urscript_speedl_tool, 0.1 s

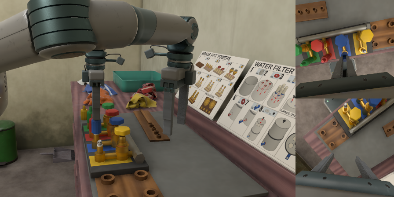R 86 259 719, -1 100 0, 47 0 88, 90. L -170 301 902, 0 100 0, 24 0 -97, 13. Base. Camera 1277, 1 25 97, 100 -4 0

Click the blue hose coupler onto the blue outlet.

speedl(in_tool([0.000, 0.000, 0.000, 0.00, 0.00, 0.00]), a=5) # right
rq_move(76) # right
speedl(in_tool([0.001, 0.002, 0.066, 0.00, 0.00, 0.00]), a=5) # left
rq_move(255) # left
set_base([0.000, 0.000, 0.00])
